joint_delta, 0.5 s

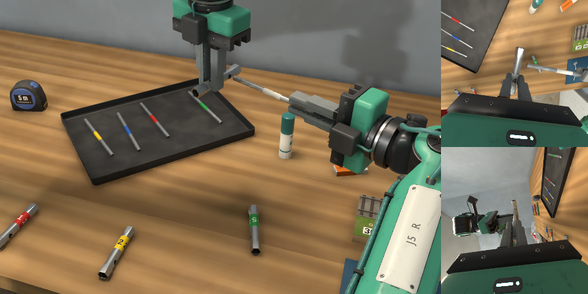R joints 72 0 -41 42 -52 79 -165, 734 115 232, -26 96 0, 0 0 -100, 7. L joints 114 36 -100 80 108 -98 -121, 662 237 237, -1 0 -100, 27 -96 -1, 14. Torso joints 553. Camera 296 -341 624, 44 67 -60, 83 -55 0

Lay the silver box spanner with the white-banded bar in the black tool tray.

R495491501495501495492493 L500500500500500500500486
